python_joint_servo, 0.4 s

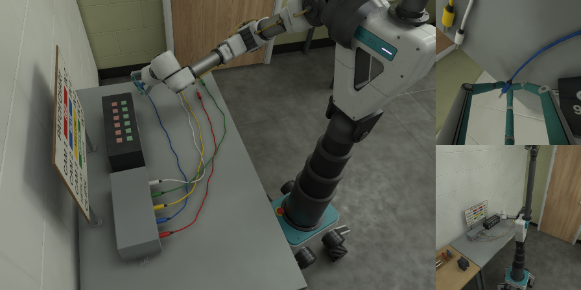R joints -2 49 -9 101 5 -88 2, 456 -668 44, 17 -66 -74, 97 25 0, 6, tips 0 -14 198, 5 6 196, -3 6 196. Torso joints 403. Base. Camera 736 369 920, -35 -53 -77, -86 51 4
arm.servo_j([-0.041, 0.858, -0.158, 1.761, 0.079, -1.529, 0.029])
arm.gripper.move(0.006)
arm.move_thumb(0.000, -0.014, 0.198)
arm.move_index(0.005, 0.006, 0.196)
arm.move_middle(-0.003, 0.006, 0.196)
torso.move(0.403)
base.move(0.000, 0.000, 0.000)

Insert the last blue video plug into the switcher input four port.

arm.servo_j([-0.243, 0.983, -0.010, 2.076, 0.351, -1.462, -0.229])
arm.gripper.move(0.033)
arm.move_thumb(0.000, 0.016, 0.186)
arm.move_index(-0.021, -0.016, 0.181)
arm.move_middle(0.022, -0.014, 0.181)
